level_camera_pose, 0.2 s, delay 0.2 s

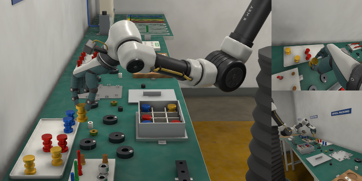R -147 392 957, -15 98 -14, -77 -3 64, 14, tips 15 26 124, 16 66 125, 7 44 63, -10 41 57, -22 41 52. Base. Camera 551, 0 35 94, 100 0 0
R463598489485598486423497564014t500500500i500500500m500500500r500500500l500500500 B500500500

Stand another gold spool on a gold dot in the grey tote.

R482601510482598489434497575000t501510497i501489497m500501499r500502499l500501499
